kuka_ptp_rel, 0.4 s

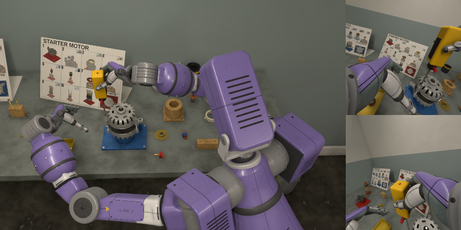R joints 120 -1 -60 77 34 -78 99, 643 175 358, 34 62 -71, 93 -33 16, 34, tips 25 28 127, 20 79 127, 3 75 128, -13 70 123. L joints 98 48 -33 62 98 -78 12, 638 280 240, -10 -70 -71, -99 14 0, 96, tips 15 13 123, 21 -105 124, 4 -107 125, -13 -107 122. Torso joints 379. Base. Camera -218 508 1151, 54 -42 -73, -60 -80 2

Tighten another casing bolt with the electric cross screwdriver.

R: PTP_REL {A1 -0.52, A2 0.09, A3 -0.42, A4 0.36, A5 -0.71, A6 0.37, A7 0.22}
R: GRIP(19.0)
